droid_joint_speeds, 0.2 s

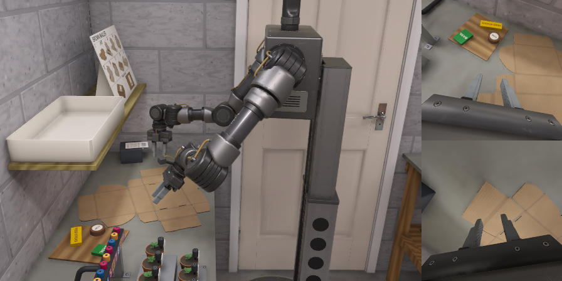R joints 31 -4 6 62 15 -93 83, 599 -243 92, 1 14 -99, -98 21 2, 40. L joints 38 31 -82 104 -15 -87 110, 503 197 120, 62 25 -75, 32 -95 -5, 40. Torso joints 938. Camera 141 1475 871, 11 -92 -37, -99 -13 1

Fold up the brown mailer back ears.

[-0.14, 0.20, -1.00, 0.14, -0.30, 0.52, -0.29, 0.64, -0.20, -0.14, 0.34, -0.26, -0.01, 0.14, -0.14, 0.63, 0.000]
